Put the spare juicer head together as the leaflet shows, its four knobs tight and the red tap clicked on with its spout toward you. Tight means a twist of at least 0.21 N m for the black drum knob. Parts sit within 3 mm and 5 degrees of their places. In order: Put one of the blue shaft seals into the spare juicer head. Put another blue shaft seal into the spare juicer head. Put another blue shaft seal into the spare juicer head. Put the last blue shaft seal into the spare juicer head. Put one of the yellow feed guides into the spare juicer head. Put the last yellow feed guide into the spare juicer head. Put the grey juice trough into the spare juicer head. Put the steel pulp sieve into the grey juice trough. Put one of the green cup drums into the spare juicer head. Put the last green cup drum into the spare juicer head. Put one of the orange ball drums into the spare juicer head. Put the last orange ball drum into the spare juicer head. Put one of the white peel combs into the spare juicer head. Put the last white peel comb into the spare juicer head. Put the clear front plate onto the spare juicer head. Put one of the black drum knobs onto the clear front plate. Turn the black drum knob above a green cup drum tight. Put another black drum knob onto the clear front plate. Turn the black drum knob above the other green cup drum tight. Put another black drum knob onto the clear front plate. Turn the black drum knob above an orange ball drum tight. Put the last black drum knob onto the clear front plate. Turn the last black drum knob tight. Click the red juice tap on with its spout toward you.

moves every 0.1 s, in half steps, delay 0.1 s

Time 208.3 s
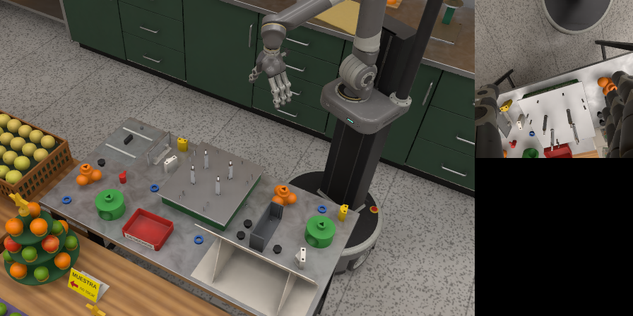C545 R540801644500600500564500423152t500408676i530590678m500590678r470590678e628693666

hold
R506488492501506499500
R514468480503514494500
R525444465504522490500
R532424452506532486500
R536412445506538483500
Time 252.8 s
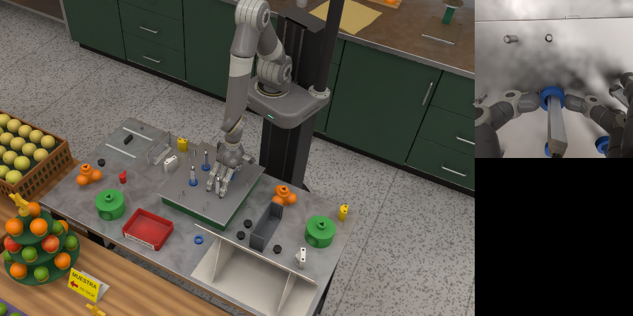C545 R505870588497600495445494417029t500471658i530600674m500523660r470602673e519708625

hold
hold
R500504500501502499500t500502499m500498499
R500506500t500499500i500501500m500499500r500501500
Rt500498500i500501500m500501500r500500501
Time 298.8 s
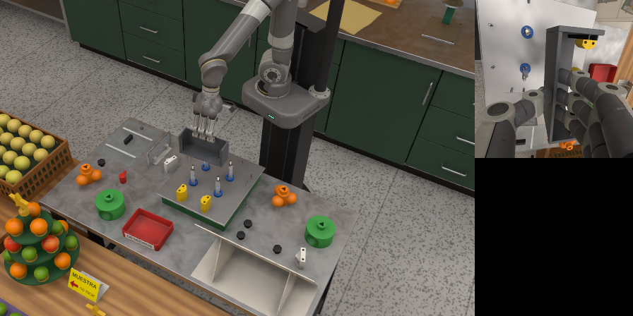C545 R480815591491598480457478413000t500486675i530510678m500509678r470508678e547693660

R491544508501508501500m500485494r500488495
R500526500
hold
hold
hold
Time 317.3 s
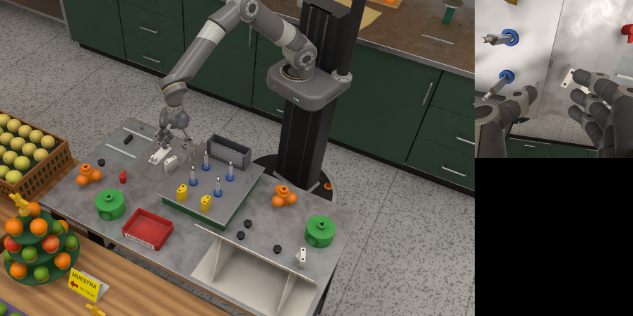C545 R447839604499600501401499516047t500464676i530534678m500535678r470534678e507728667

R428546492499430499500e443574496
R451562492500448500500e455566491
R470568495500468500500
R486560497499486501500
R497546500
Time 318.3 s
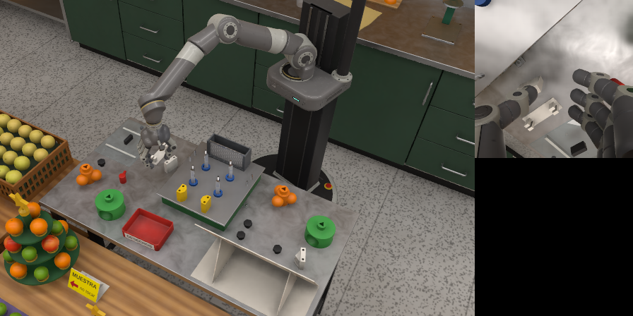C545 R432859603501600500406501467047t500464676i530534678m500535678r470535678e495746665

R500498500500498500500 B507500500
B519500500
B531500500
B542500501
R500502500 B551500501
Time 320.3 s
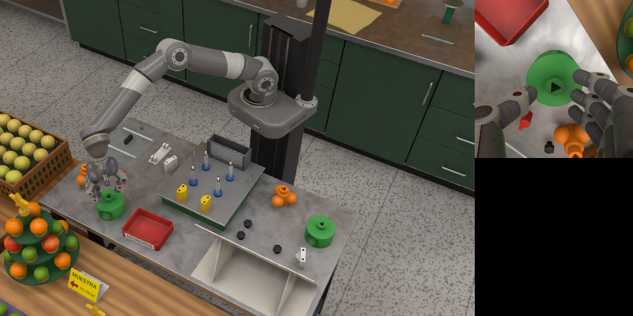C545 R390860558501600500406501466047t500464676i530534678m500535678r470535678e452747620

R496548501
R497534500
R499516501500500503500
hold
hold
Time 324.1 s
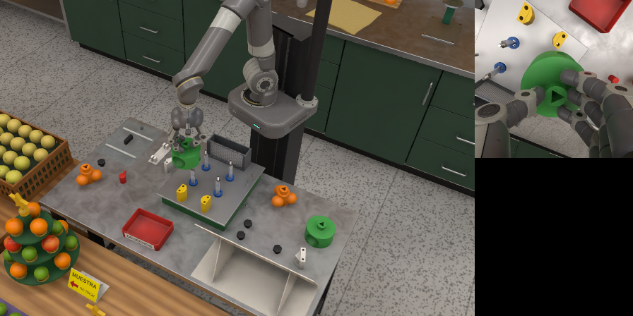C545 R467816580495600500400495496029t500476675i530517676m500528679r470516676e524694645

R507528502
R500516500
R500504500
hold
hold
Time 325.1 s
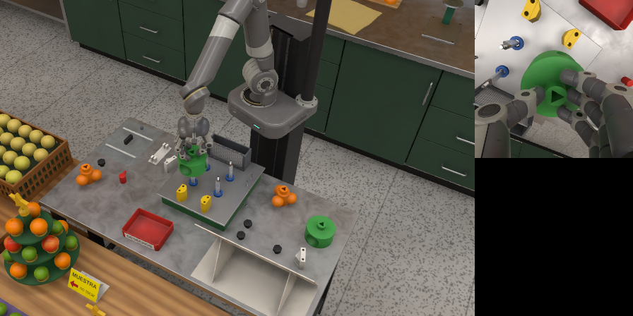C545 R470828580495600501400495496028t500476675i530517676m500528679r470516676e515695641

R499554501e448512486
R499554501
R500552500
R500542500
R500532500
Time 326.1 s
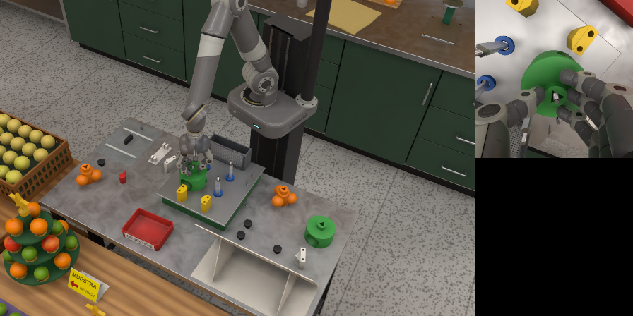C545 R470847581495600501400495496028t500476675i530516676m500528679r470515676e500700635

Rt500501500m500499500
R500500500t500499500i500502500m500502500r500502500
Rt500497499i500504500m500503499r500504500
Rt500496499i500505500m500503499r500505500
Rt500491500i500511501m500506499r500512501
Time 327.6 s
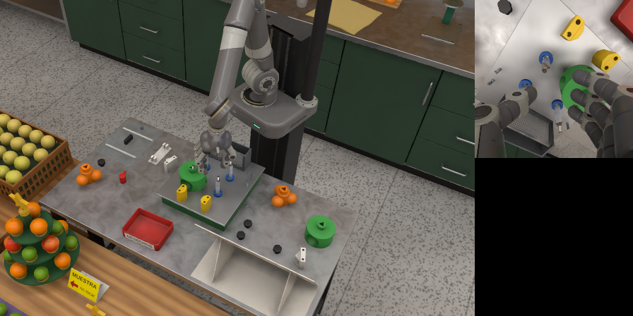C545 R496835570495600501401496486048t500464676i530534678m500535678r470534678e516696637

R613514455500486497500
R613514455500488497500
R611514457499488496500e487514454
R612514458499488496500e487518449
R612514458499486499500e495520441
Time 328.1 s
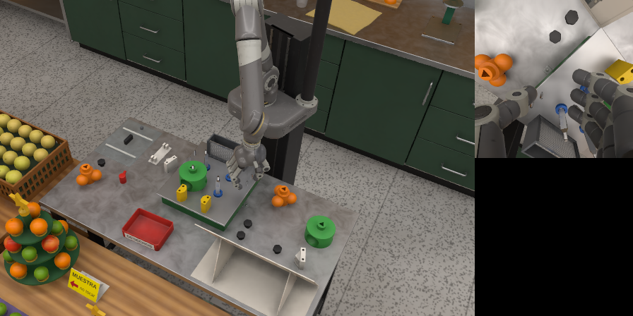C545 R527839558497600501403497474048t500464676i530534678m500535678r470534678e514699624

R612514458499486499500
R611512457500488497500
R611512457500488497500
R611512457499488496500
R612512458497486497500
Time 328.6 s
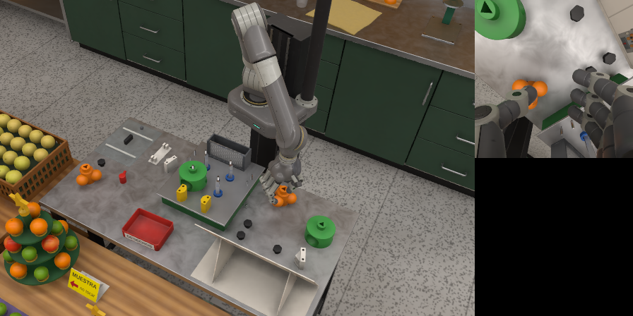C545 R558843545498600501407499463048t500464676i530534678m500535678r470534678e518707605

R612512458499486499500
R611514457500488497500e537546431
R607524458500488497500e541550433
R595534464499490499500e546552439
R568550476499492499500
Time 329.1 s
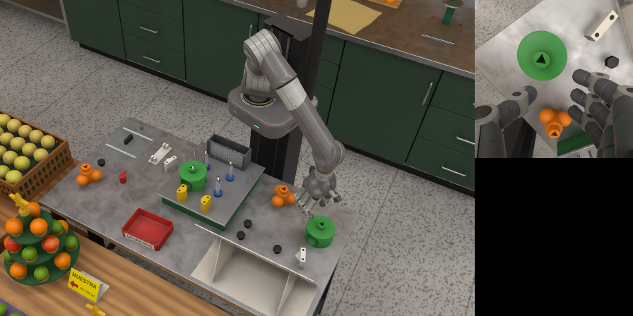C545 R588849533499600501412500452048t500464676i530534678m500535678r470534678e530720585

R537562487
R513554493497498497500
R501536499
R497518503
hold
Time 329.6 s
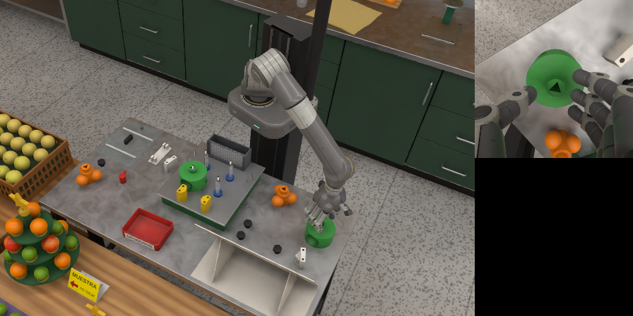C545 R593861532500600501413500450048t500464676i530534678m500535678r470534678e534728578

hold
R499498499
hold
hold
R497518500
R494534500
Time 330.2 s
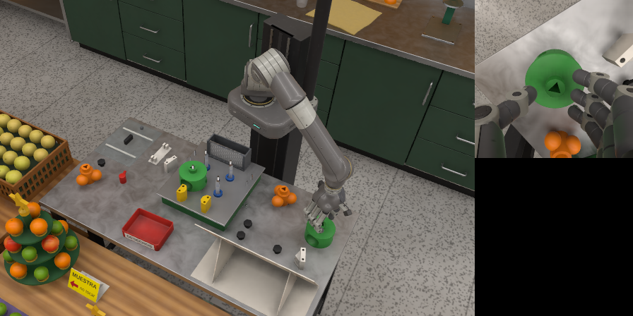C545 R593862531500600500413500450048t500464676i530534678m500535678r470534678e534729578

R496534501
R499522501
R500510503
R500504500
hold
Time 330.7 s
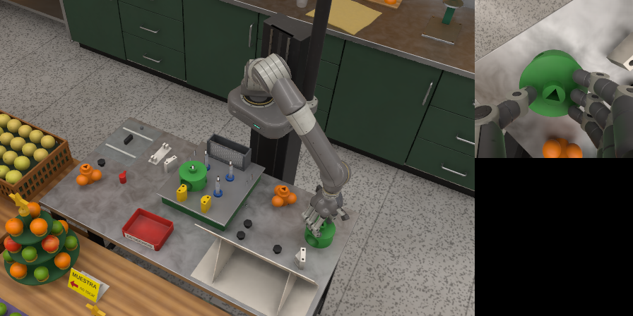C545 R592868532500600500413500450048t500463676i530534678m500535678r470534678e535731576

R500502500
Rt500504500i500496500m500496500r500496500
Rt500512500i500488500m500488500r500488500
hold
Rt500512500i500488500m500488500r500488500
Rt500502500i500499500m500499500r500499500
Rt500505498i500500499m500497499r500500499
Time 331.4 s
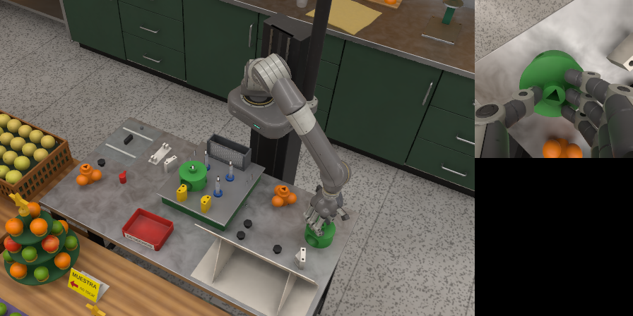C545 R592868531500600500413500450031t500472676i530522678m500526679r470522678e535731576

Rt500510495i500499498m500494497r500499498
Rt500512495i500497498r500497498
Rt500513496i500495499m500491498r500495499
Rm500490498
Rt500511497
Rm500488498r500498500
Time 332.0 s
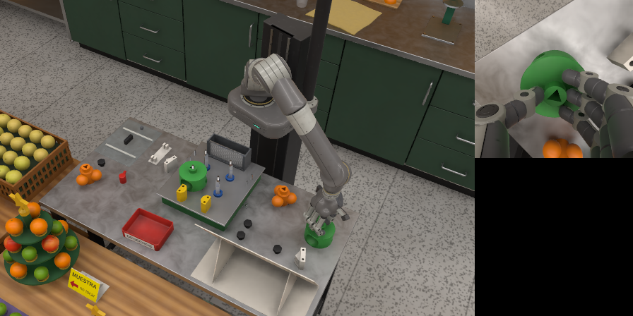C545 R592868532500600500413500450029t500475675i530518676m500527678r470518676e536731576

hold
R497496500
R497474500
R491446503t500511497i500498500m500487497r500499500
R466422514500498500500e461448543
R436414523499496501500m500485496r500499500e445438558
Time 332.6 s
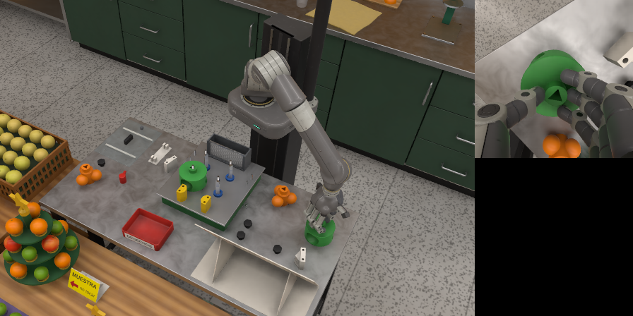C545 R591860532500600500414500450029t500476675i530517676m500528679r470516676e531724582

R410428531500496500500
R398446535500494500500
R392454538501494501500
R392454538501494501500
R392454538501494501500t500511496i500499500m500484495r500499500
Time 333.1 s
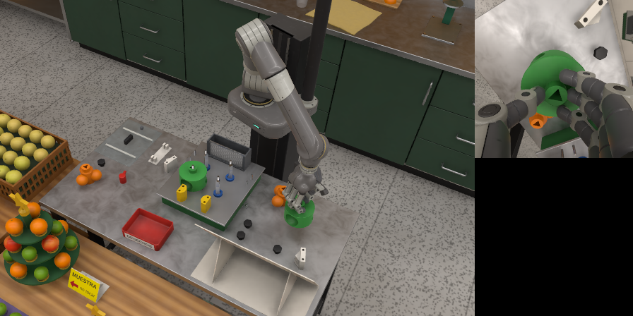C545 R565843541500600499416499446029t500476675i530516676m500528679r470516676e517708603

R390454539500494503500
R395456538500494503500e481464587
R396458536503494503500e500468583
R393458536503494503500e528468584
R393454536501494501500
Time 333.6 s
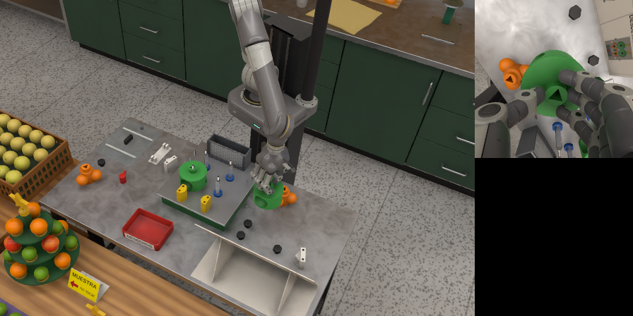C545 R535831552498600498420498441029t500476675i530515676m500528679r470515676e517697629

R392452538500494503500
R389454538500494503500
R395456538501494501500
R398458535501494501500
R412474530500494503500
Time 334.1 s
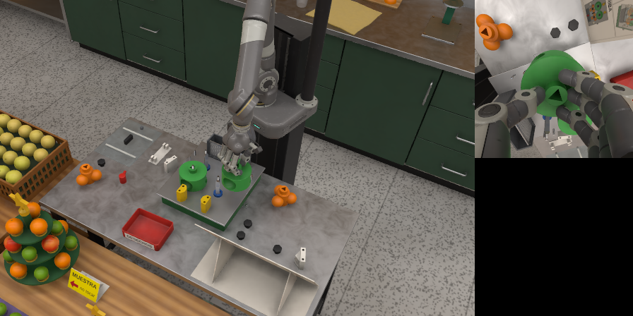C545 R506819563498600497423496436029t500476675i530515676m500528679r470515676e530693644

R432496524500496503500
R463514513
R487524504
R499518501
hold
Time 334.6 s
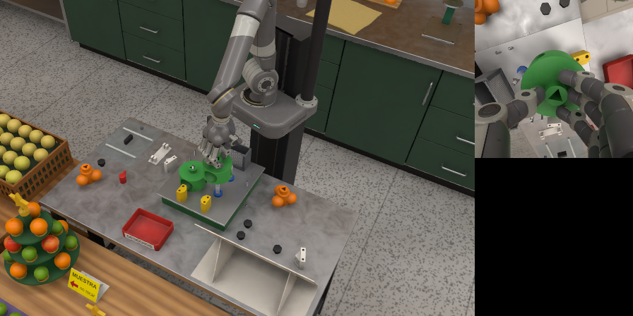C545 R494821567497600497425496434029t500476675i530515676m500528679r470515676e526694643

hold
hold
hold
R503508500500498500500
R507520502501498499500t500511497m500483495r500499500
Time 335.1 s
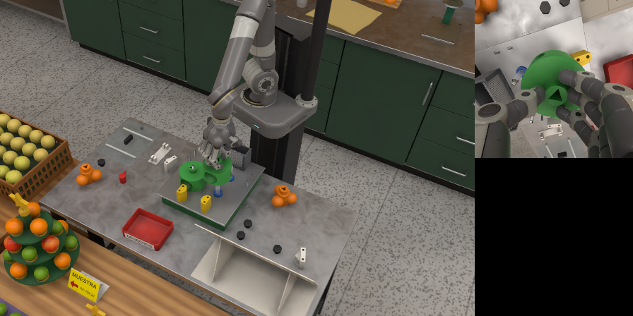C545 R494821567496600497425495434029t500476675i530515676m500528679r470515676e526694643

R506532500
R503538500
R499540501
R499542501
R500544500
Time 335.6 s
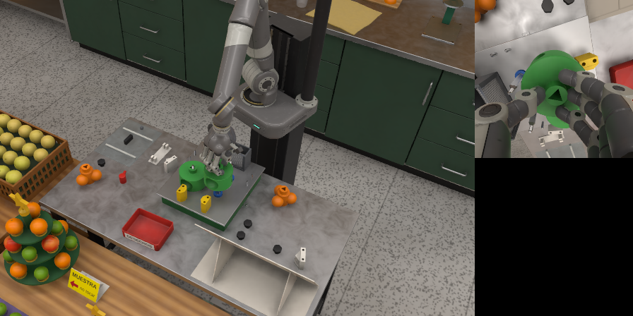C545 R495832568497600498425497433028t500476676i530515676m500528679r470514676e516696638

R500546500
R501546501
R501544501
R500534500
R500524500
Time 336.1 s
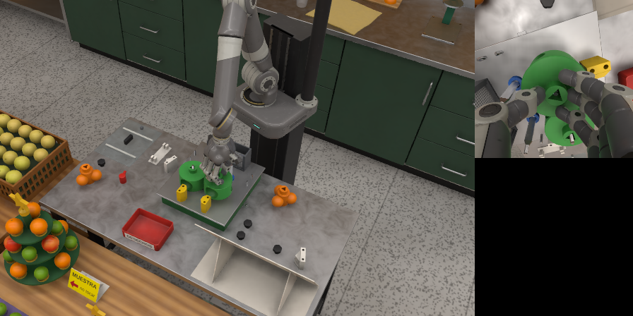C545 R495845568497600498426497433028t500476676i530515676m500528679r470514676e506699631

hold
R501502501
hold
R500498500
Ri500499500m500482495
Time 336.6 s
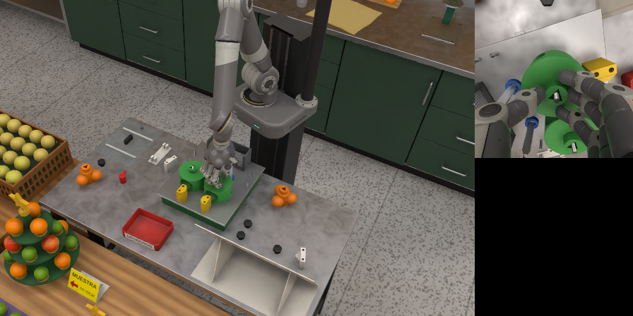C545 R495847568497600498426496433028t500476676i530514676m500528679r470514676e505700630

hold
R500500500t500505499m500491498
Rt500501500i500501500m500500499
R500500500t500499500i500502500m500502500r500502500
Rt500497499i500504500m500503499r500503500
R500500500t500496499i500505500m500503499r500505500
Rt500492500i500512501m500506500r500512501
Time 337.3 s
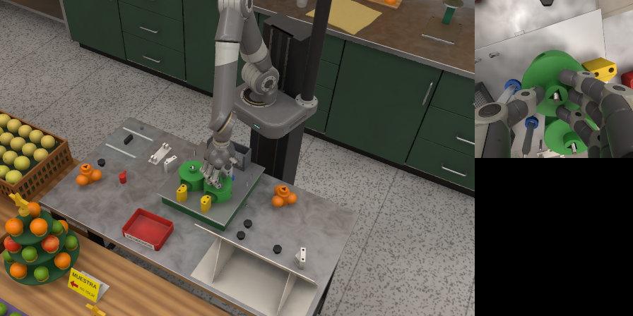C545 R495847568497600498426496433033t500474676i530516676m500531679r470516676e505700629

Rt500491500i500514501m500505499r500514501
Rt500493500i500512501m500501499r500512501
R500486500t500494500i500509501m500500499r500510501
R500460500
R482440504
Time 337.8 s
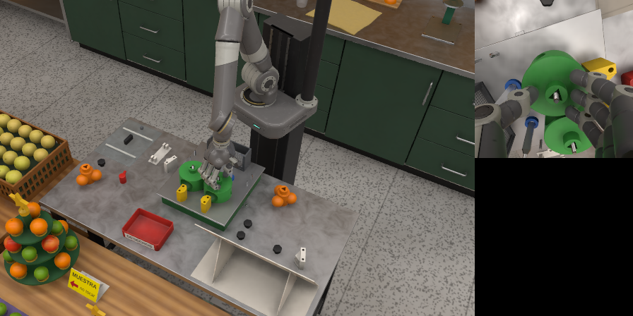C545 R495845567497600498425496433046t500465676i530532677m500535678r470532677e508698632

R450434512
R419452514501504499500i500501500
R395484518e463506513
R384508521501504499500
R382514522501506499500
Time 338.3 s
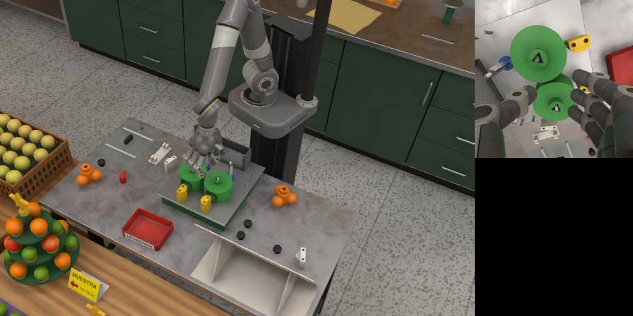C545 R476834571498600498424497435048t500463676i530534678m500535678r470534678e505698639

R386512523501506501500
R388512522501506501500
R386512521501506501500
R385512522501504501500
R386512523500504500500e436534509
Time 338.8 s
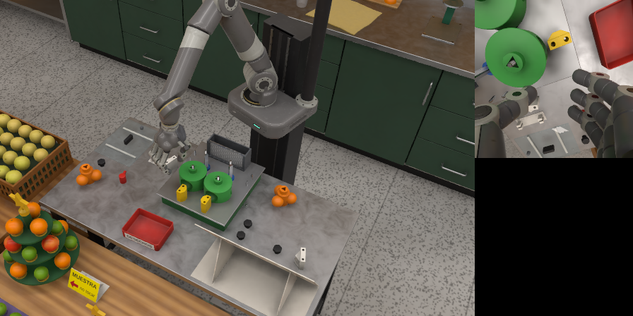C545 R444837578499600499421498439048t500463676i530534678m500535678r470534678e487705639

R386512523500506500500e435538510
R385512522501506501500e438540505
R386512521500504503500
R386512521499506501500
R385512522500506500500
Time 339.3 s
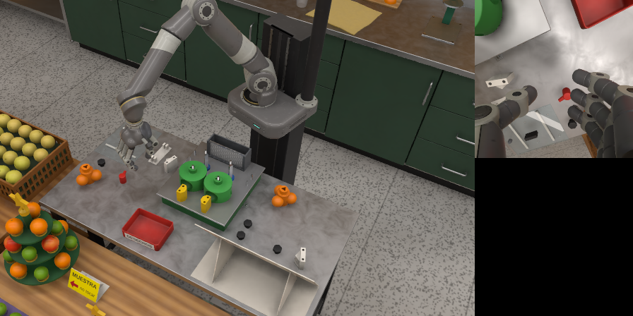C545 R412841585499600499418499443048t500463676i530534678m500535678r470534678e469717641

R385514522501504501500
R386514521501504501500
R389512521500506503500
R386512521499506501500
R389518521500504500500
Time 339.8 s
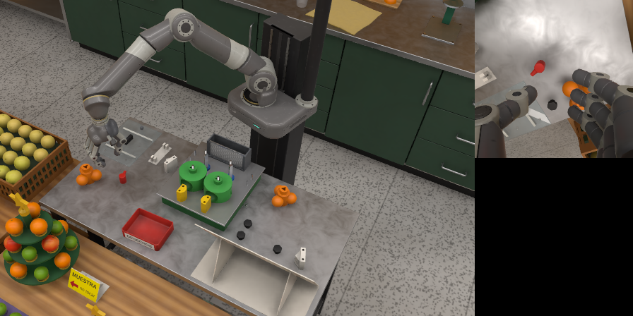C545 R380844591500600500415500447048t500463676i530534678m500535678r470534678e453735639

R396532519501504501500
R422546514500504503500
R455560508e469568497
R479556504
R493542501
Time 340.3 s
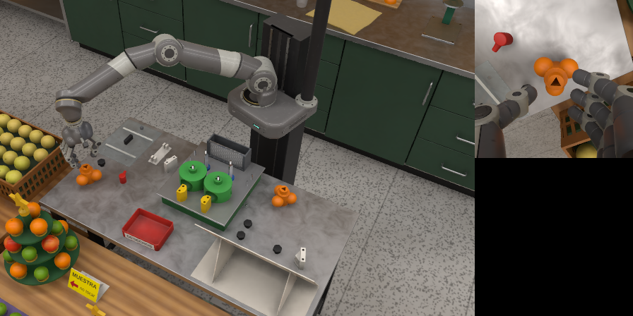C545 R359856596501600500413501450048t500463676i530534678m500535678r470534678e443757636

R500524497
hold
hold
hold
R501518501
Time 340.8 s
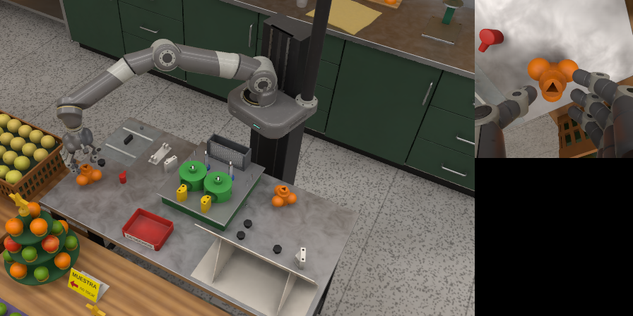C545 R359861596500600500414500450048t500463676i530534678m500535678r470534678e442758636

R501534504500502500500
R501534504
R501522501
R501512499
hold
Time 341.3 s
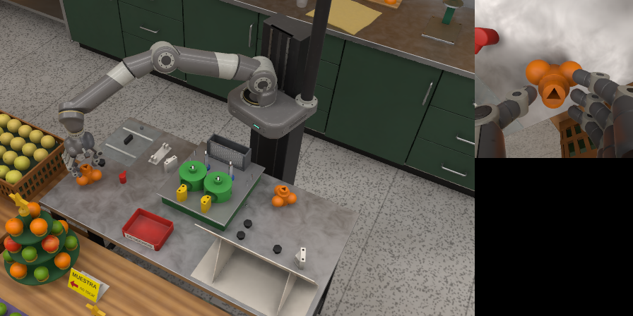C545 R359868596500600500413500451048t500463676i530534678m500535678r470534678e441761636

R500500500
hold
Rt500504500i500497500m500496500r500497500
Rt500512500i500489500m500488500r500489500
Rt500512500
